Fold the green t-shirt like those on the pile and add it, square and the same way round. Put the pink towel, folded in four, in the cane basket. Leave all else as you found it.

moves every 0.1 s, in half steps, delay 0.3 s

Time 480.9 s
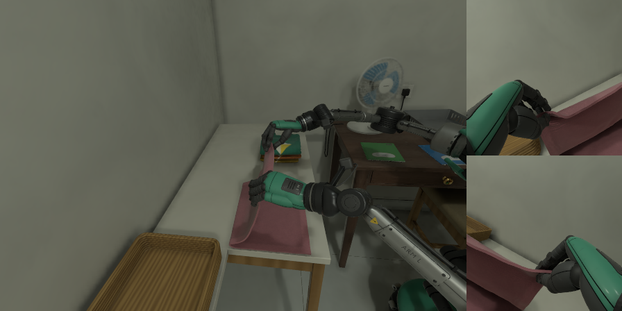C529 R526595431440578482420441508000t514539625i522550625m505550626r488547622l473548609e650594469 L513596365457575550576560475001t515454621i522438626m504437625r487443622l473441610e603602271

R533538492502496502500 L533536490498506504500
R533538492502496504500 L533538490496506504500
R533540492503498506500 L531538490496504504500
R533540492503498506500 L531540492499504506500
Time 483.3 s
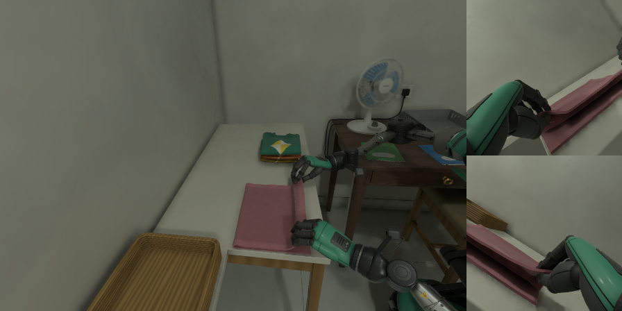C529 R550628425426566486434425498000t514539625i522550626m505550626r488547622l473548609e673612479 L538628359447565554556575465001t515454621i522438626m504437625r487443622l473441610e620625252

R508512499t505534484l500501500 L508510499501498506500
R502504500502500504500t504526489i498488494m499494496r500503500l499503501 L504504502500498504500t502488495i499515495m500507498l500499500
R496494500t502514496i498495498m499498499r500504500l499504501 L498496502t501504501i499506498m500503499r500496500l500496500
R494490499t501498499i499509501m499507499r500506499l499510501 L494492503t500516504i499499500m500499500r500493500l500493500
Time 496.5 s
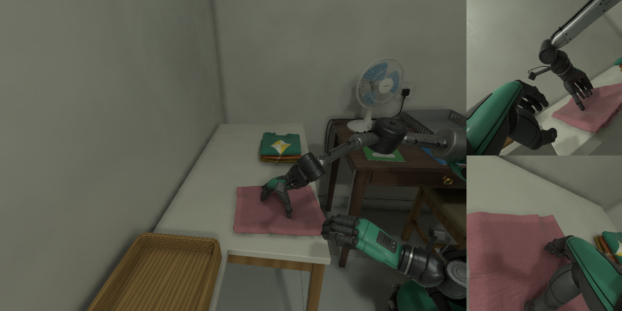C529 R528633400498600501439498580096t516492623i521605624m504606625r487607622l472604603e619587421 L556620352441561553552579467040t515481625i521425626m504425625r487425622l473423610e632623242

hold
Rt499500500m500499501
hold
hold
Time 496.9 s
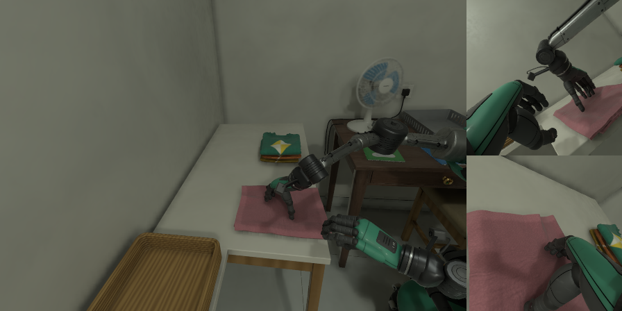C529 R530633399499600502444498583096t517492623i521605624m503606625r487607622l472604603e619587420 L556620352441561553552579467040t515481625i521425626m504425625r487425622l473423610e632623242

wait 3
Ri500499500
Rt499500500i499497501m501499500
Ri500499501
hold
hold
Ri500500499
hold
Rm500499500
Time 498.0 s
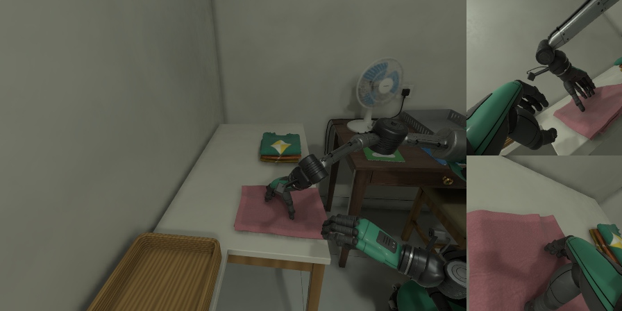C529 R530633399499600502445498583096t516492623i521604625m504606625r487607622l472604603e619587420 L556620352441561553552579467040t515481625i521425626m504425625r487425622l473423610e632623242

hold
Ri500498501
Ri500500501
Ri500501501
hold
R500502500500500500500
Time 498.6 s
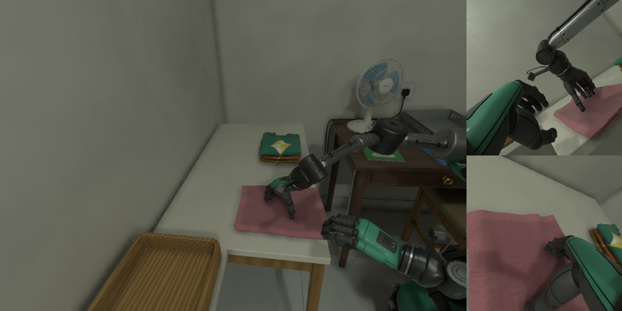C529 R530633399499600502445498583096t516492623i521605624m504606625r487607622l472604603e619587420 L556620352441561553552579467040t515481625i521425626m504425625r487425622l473423610e632623242

hold
Ri500502499
hold
hold
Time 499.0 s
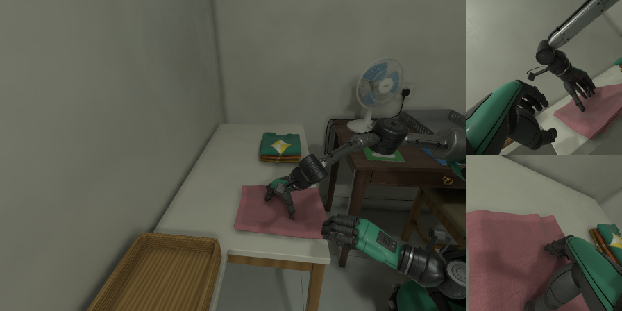C529 R530633399499600502445498583096t516492623i521604625m504606625r487607622l472604603e619587420 L556620352441561553552579467040t515481625i521425626m504425625r487425622l473423610e632623242

R504502500498500500500i500504499
R508502497498504500500
R510502497500506498500
R512502497500506498500
R512502497500506498500m499499501
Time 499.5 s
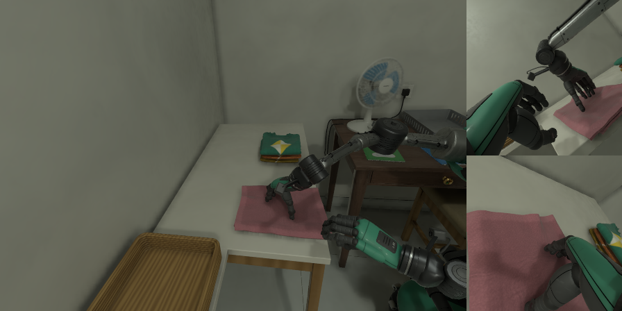C529 R530633399499600501445498584096t515492623i521605624m504606625r487607622l472604603e619587420 L556620352441561553552579467040t515481625i521425626m504425625r487425622l473423610e632623242

R512502497500506500500i500499500
hold
R504502500
Rm499498500
